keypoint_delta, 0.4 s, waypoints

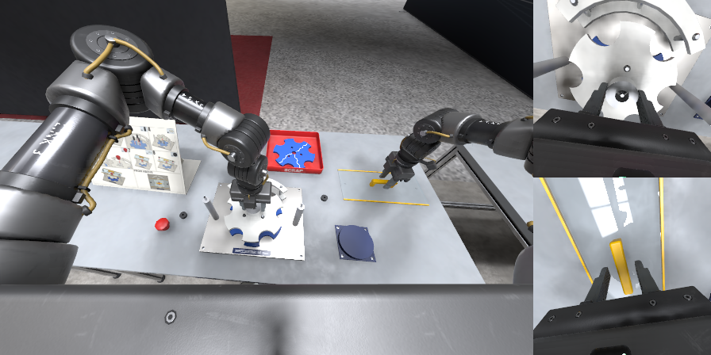R 493 610 420, 0 100 0, -8 0 -100, 45. L -43 525 260, 0 100 0, 100 0 -8, 51. Base. Head 0 54. Camera 641, 0 81 58, 100 0 0

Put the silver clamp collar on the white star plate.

R500506499499501501500501501 L501510499490499501508499500 B500500500
